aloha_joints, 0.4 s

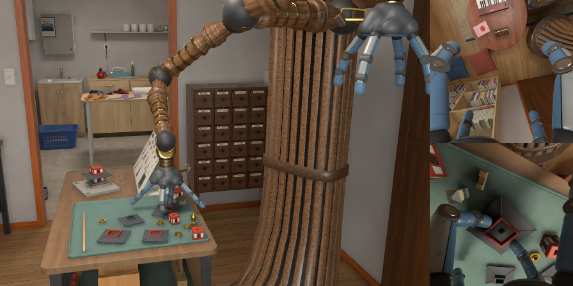R joints 71 58 -134 104 43 -63 22, 438 -283 25, 0 0 -100, 80 60 0, 56, tips 0 -38 168, 146 0 158, 0 38 168, -144 0 159. L joints -15 88 74 118 -96 -105 -13, 472 564 607, 0 0 -100, 0 -100 0, 195, tips 0 110 179, 110 0 179, 0 -110 179, -110 0 179. Torso joints 601. Base. Camera 1467 983 721, -69 -67 -25, -70 72 1
[-0.267, 1.543, 1.284, 2.053, -1.681, -1.834, -0.227, 1.00, 0.000, 0.110, 0.179, 0.110, 0.000, 0.179, 0.000, -0.110, 0.179, -0.110, 0.000, 0.179, 1.239, 1.011, -2.344, 1.817, 0.744, -1.106, 0.377, 0.28, 0.000, -0.038, 0.168, 0.146, 0.000, 0.158, 0.000, 0.038, 0.168, -0.144, 0.000, 0.159, 0.601, 0.000, 0.000, 0.000]

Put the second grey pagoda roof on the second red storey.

[-0.267, 1.543, 1.284, 2.054, -1.681, -1.834, -0.227, 1.00, 0.000, 0.110, 0.179, 0.110, 0.000, 0.179, 0.000, -0.110, 0.179, -0.110, 0.000, 0.179, 1.239, 1.011, -2.344, 1.817, 0.744, -1.106, 0.377, 0.22, 0.000, -0.032, 0.163, 0.146, 0.000, 0.158, 0.000, 0.030, 0.163, -0.147, 0.000, 0.157, 0.601, 0.000, 0.000, 0.000]
